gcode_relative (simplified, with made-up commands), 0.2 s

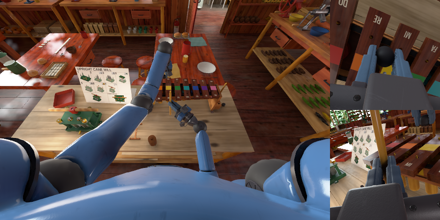R 508 -37 1047, 70 71 9, 72 -69 -7, 10. L 724 11 1074, 23 4 -97, 19 -98 0, 28. Base. Head 0 57. Camera 99 1 1604, 54 0 -84, 0 -100 0

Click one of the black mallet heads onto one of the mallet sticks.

T1 G91 G1 X0.0 Y0.0 Z0.0 A0.0 B0.0 C0.0 S0.3
T2 G91 G1 X0.0 Y0.0 Z0.0 A0.0 B0.0 C0.0 S1.5
M100 (base) -0.8 -54.3 0.1
